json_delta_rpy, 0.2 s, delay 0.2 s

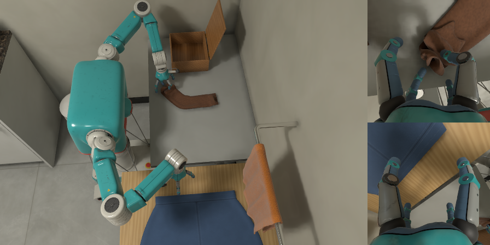R 378 -396 144, 0 0 -100, 0 100 0, 126, tips 0 -73 123, 72 0 123, 0 72 123, -72 0 123. L 345 227 31, 8 -9 -99, 64 -76 12, 41, tips 0 38 123, 68 0 123, 0 -16 123, -68 0 123. Camera 379 -842 1429, 4 50 -87, 100 -8 -1

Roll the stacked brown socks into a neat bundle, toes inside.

{"left": {"position": {"x": 0.1, "y": -0.7, "z": -4.4}, "grip": 0.33}}
